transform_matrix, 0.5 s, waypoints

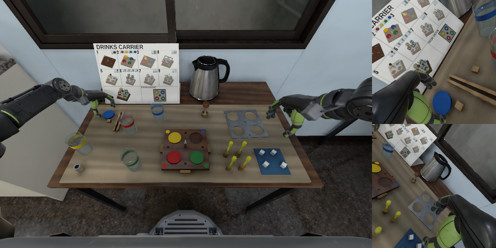R 391 -297 217, 1 0 -100, 97 25 1, 60, tips 15 9 124, 24 84 125, 6 84 125, -10 41 66, -22 39 59. L 612 400 52, 0 0 -100, -86 50 0, 68, tips 15 -5 124, 24 -88 125, 7 -88 125, -10 -40 66, -21 -39 60. Base. Head 0 52. Camera 98 0 587, 62 0 -78, 0 -100 0
right matrix: -0.254 0.967 0.008 0.391 0.967 0.254 0.000 -0.297 -0.002 0.007 -1.000 0.217; gripper: 0.060; thumb: 0.015 0.009 0.124; index: 0.024 0.084 0.125; middle: 0.006 0.084 0.125; ring: -0.010 0.041 0.066; little: -0.022 0.039 0.059
left matrix: -0.502 -0.865 0.003 0.612 -0.865 0.502 0.004 0.400 -0.005 0.000 -1.000 0.052; gripper: 0.068; thumb: 0.015 -0.005 0.124; index: 0.024 -0.088 0.125; middle: 0.007 -0.088 0.125; ring: -0.010 -0.040 0.066; little: -0.021 -0.039 0.060
base: 0.000 0.000 0.000
head: -0.001 0.900

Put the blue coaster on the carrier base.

right matrix: -0.254 0.967 0.007 0.391 0.967 0.254 0.001 -0.297 -0.001 0.007 -1.000 0.217
left matrix: -0.502 -0.865 0.002 0.611 -0.865 0.502 0.004 0.401 -0.004 0.000 -1.000 0.027; index: 0.024 -0.089 0.125
